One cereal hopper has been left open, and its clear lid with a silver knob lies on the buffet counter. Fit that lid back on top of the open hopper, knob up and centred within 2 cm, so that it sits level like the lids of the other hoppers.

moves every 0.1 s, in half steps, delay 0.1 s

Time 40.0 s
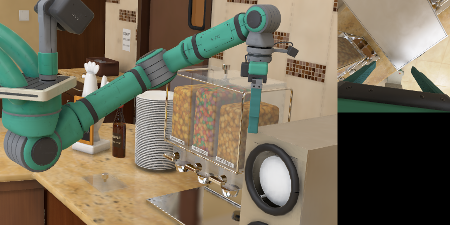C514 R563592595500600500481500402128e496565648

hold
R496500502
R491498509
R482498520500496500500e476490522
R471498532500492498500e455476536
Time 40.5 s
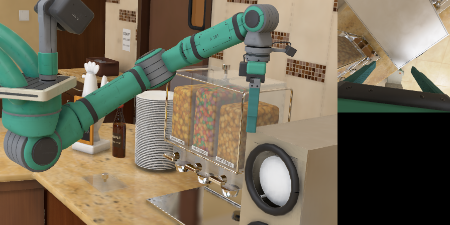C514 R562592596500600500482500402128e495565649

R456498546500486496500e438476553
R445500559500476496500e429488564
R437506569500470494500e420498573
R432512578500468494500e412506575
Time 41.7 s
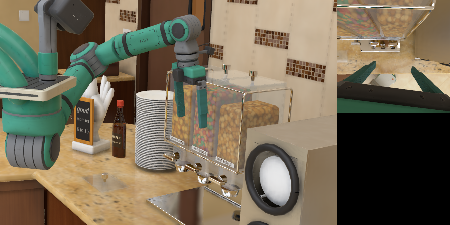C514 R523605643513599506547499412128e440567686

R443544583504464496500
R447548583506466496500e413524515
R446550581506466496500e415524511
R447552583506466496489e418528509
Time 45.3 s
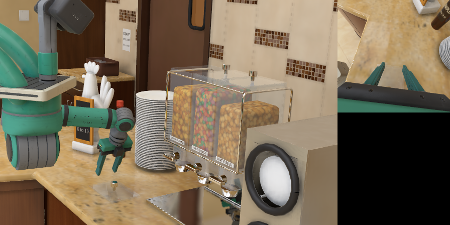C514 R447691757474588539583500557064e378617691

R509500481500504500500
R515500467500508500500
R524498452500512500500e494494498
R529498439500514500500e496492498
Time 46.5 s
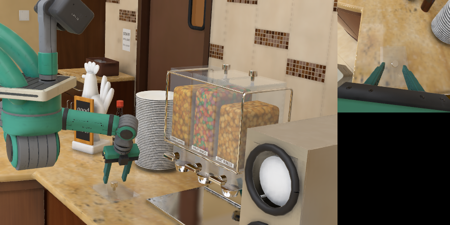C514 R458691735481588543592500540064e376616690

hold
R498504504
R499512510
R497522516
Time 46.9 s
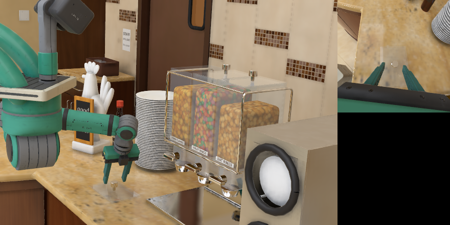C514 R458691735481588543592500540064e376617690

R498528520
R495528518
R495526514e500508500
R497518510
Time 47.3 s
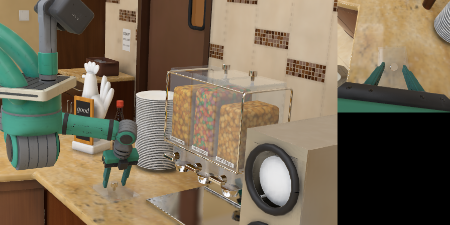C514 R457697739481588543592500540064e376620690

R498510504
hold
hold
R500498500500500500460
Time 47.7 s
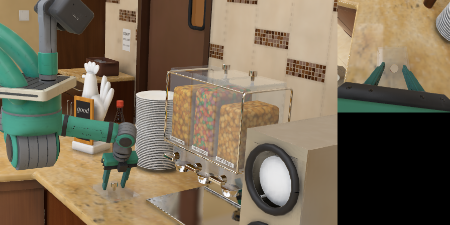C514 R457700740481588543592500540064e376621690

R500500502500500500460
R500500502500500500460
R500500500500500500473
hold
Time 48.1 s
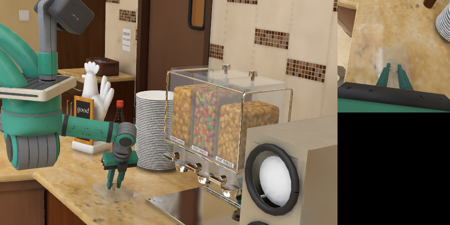C514 R456699741481588543592500540026e376621690

hold
R500492500
R500482500
R502464500
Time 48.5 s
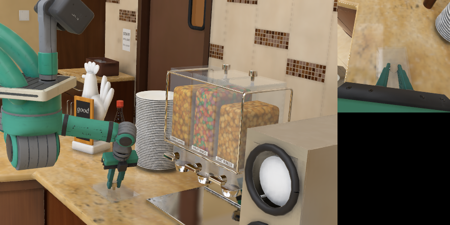C514 R456698741481588543592500540026e376621690

R502448500500502500500
R506430504500506500500e496454500
R511414509500512500500e496442500
R515402511500520500500e494440496
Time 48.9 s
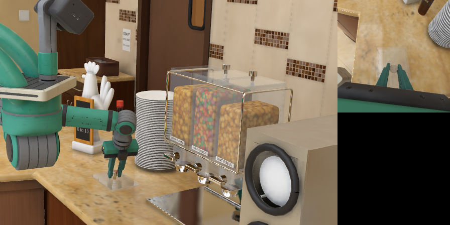C514 R458686741483588544593500537026e375614690

R517398515500526500500e489440493
R521394516500530500500e489440491
R521394516500532500500e489442491
R521394516500534500500e489446489
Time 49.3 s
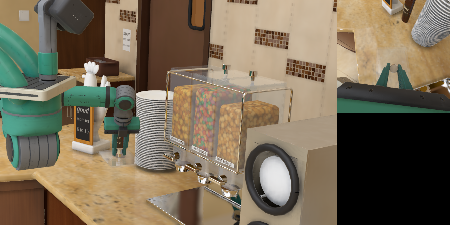C514 R462663744492588546599500517026e373601689

R521394516500534500500e493450489
R523394514500532500500e497454490
R523394514502532500500e499456490
R521396514502532500500e501458490
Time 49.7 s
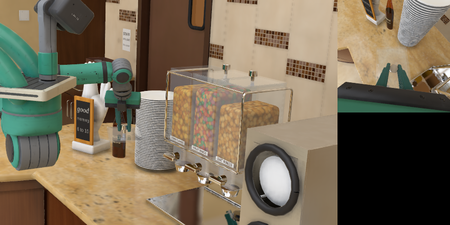C514 R467640748504589546600500491026e372590687

R521396514500532500500e505462492
R523394514500532500500e512462495
R523394514500532500500e518464497
R525396512502532500500e524464498
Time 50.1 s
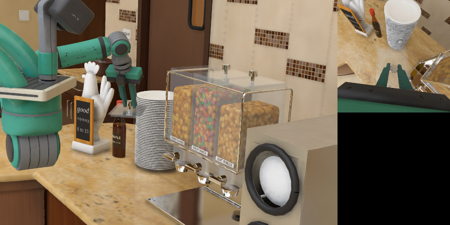C514 R471616751515589544594500467026e373581685

R527396510502532500500e528464500
R531396508502532500500e538464501
R535398507500532500500e546462502
R540400503500532500500e556460501
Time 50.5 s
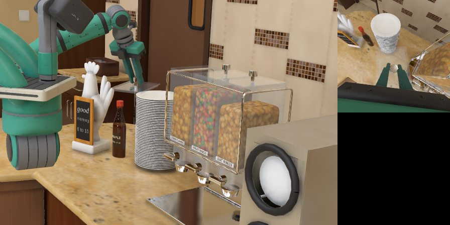C514 R478593753526589539583500444026e380573685

R544400500502532500500e562458501
R552404496502532500500e572458498
R559410489502532500500e582458497
R573420482502532500500e588460493
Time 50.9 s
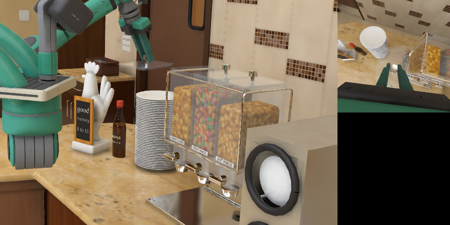C514 R488572752535589530566500425026e394564685

R580432475502532500500e592462491
R591454464502530500500e590474491
R595474458502528500500e582484491
R599488454502522500500e574490492
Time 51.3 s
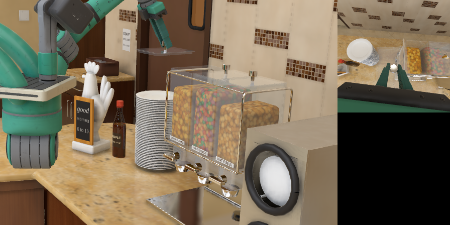C514 R507559746541589521546500411026e415556684

R596496452500512500500
R591502457500506500500e566510499
R581506461e558514499
R570514466
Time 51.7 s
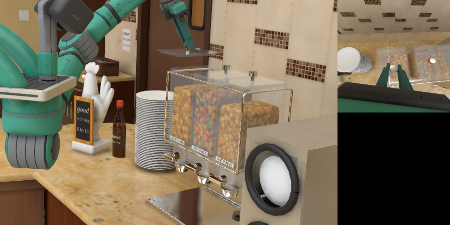C514 R527559736543589518538500407026e431556682

R556518471
R537526483
R519528488
R508524495
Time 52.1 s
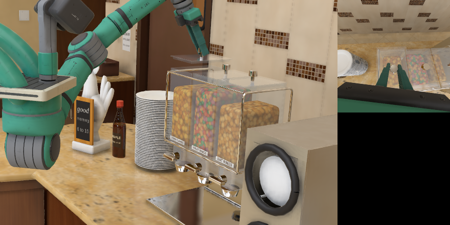C514 R538564731543589518538501408026e439558682

R502514498
hold
R500500500
R500500500
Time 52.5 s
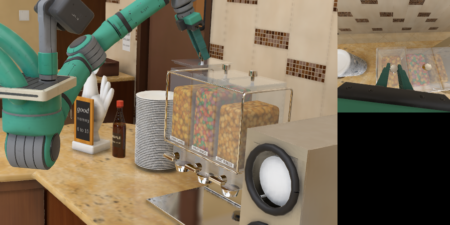C514 R538567730543589518538500407026e437561684

hold
hold
R500504498
R498510498
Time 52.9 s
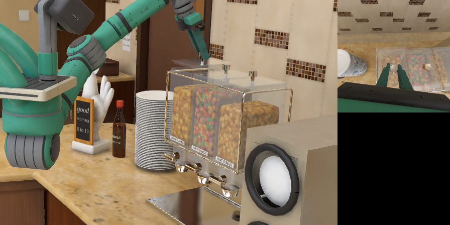C514 R538567730543589518538500407026e438561684

R498516498500500498500
R500522498e481510510
R502522500
R500516500
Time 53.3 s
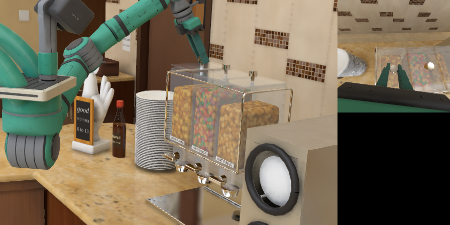C514 R538571730543588518538500408026e434563686

R500510500
R500504498
hold
R500504500
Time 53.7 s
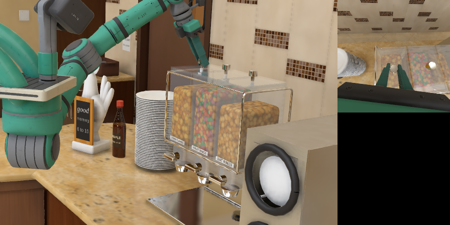C514 R538573730544588518538500407026e433565687

hold
hold
R502504500500498500538
hold
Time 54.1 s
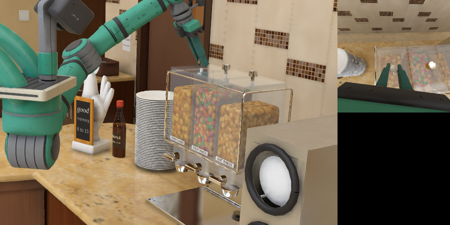C514 R538573730544588518538500407028e433565687

hold
hold
R498496498
R496490498
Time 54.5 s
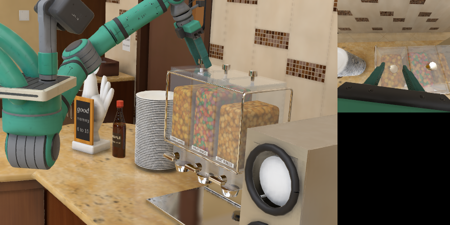C514 R538573730543588518539500408064e433565687

R490478495
R483466491
R471456488502500498500
R459450483503500492500
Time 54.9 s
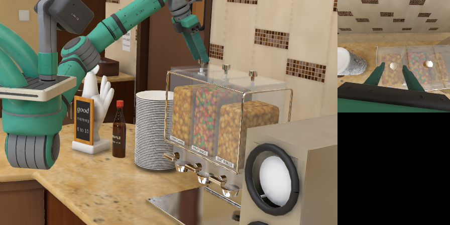C514 R535567729544588518539500408064e432563686

R448452478507500485500e422496506
R444464476507500483500e408506509
R446476478505502486500e416516509
R456486481503502488500e434518507
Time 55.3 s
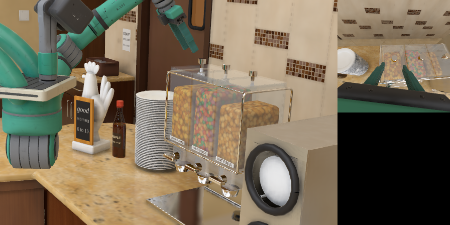C514 R524558724553582523539501408064e417562687

R469492486501500492500
R479494492
R490498495
hold
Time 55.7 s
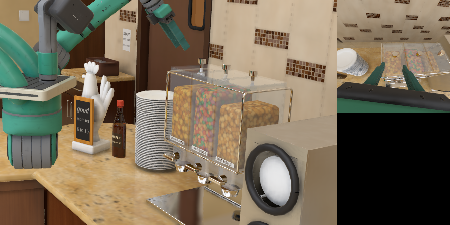C514 R517556722557579524539500408064e407565688

hold
R500500500
hold
hold
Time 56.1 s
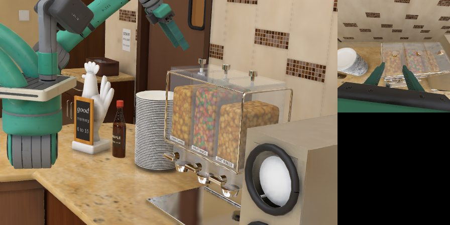C514 R517557721557579524539500408064e406565688

hold
hold
hold
hold
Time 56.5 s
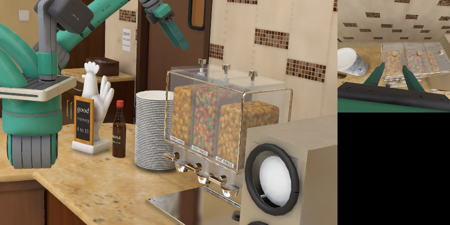C514 R517557721556579524539500408064e406565688

hold
hold
hold
hold
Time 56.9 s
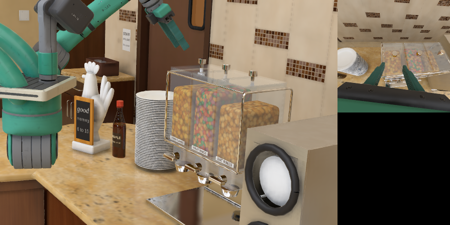C514 R517557722556579524539500408064e406565688

hold
hold
hold
hold
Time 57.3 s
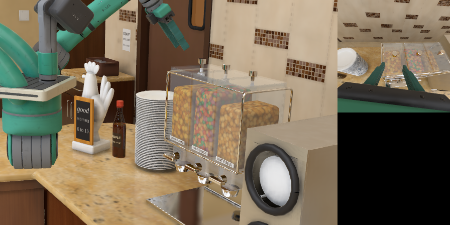C514 R517557721556579524539500408064e406565688

done
